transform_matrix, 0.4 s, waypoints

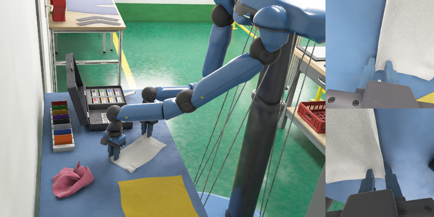R 422 -148 21, 0 -1 -100, 67 -75 0, 24. L 608 20 22, 1 0 -100, -67 74 -1, 21. Base. Camera 792 1426 1102, -23 -83 -50, -97 23 8
right matrix: 0.746 0.666 -0.001 0.422 0.666 -0.746 -0.005 -0.148 -0.004 0.003 -1.000 0.021; gripper: 0.024
left matrix: -0.742 -0.671 0.007 0.608 -0.671 0.742 -0.001 0.020 -0.004 -0.006 -1.000 0.022; gripper: 0.021
base: 0.000 0.000 0.000

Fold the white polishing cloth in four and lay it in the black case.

right matrix: 0.746 0.666 0.007 0.424 0.666 -0.746 -0.014 -0.150 -0.004 0.015 -1.000 0.024; gripper: 0.034
left matrix: -0.742 -0.671 0.015 0.609 -0.671 0.742 -0.010 0.018 -0.005 -0.018 -1.000 0.025; gripper: 0.034
